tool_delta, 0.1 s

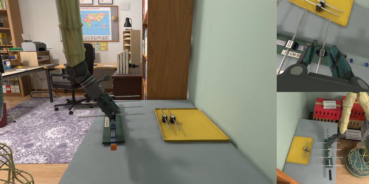R -118 272 729, 57 82 9, 15 0 -99, 44. Camera 383, 0 25 97, 100 0 0

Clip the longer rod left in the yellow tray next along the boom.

R507500493500500498500
